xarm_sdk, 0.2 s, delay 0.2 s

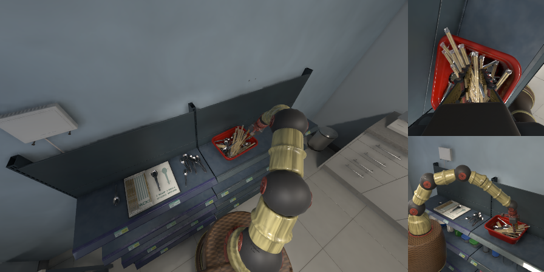R 702 -313 123, 31 13 -94, -70 -63 -32, 23. Base. Camera 57 171 957, 65 -13 -75, -20 -98 0
arm.set_servo_cartesian([701.8, -313.2, 122.7, -161.2, -6.1, -50.1])
arm.set_gripper_position(149)
base.move(0.0, 0.0, 0.0)

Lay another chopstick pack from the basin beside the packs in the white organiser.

arm.set_servo_cartesian([710.7, -310.7, 90.8, -157.7, -6.1, -50.5])
base.move(0.0, -0.2, 0.0)
